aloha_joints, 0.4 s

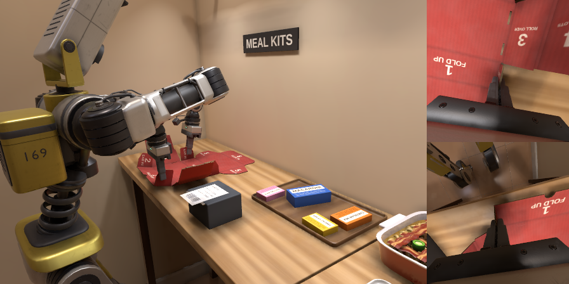R joints 101 -2 -111 103 -85 68 -66, 314 69 909, 3 -1 -100, 21 98 0, 2. L joints 83 23 -93 43 92 -94 7, 558 252 898, -22 4 -97, 21 98 0, 2. Torso joints 424. Base. Camera -172 -828 1311, 60 75 -28, 76 -64 -7
[1.451, 0.403, -1.622, 0.747, 1.600, -1.647, 0.131, 0.02, 1.763, -0.030, -1.934, 1.804, -1.488, 1.185, -1.147, 0.02, 0.424, 0.000, 0.000, 0.000]

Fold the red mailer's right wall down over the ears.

[1.452, 0.401, -1.623, 0.744, 1.597, -1.647, 0.126, 0.00, 1.631, 0.066, -1.844, 1.595, -1.228, 1.270, -1.490, 0.00, 0.424, 0.000, 0.000, 0.000]
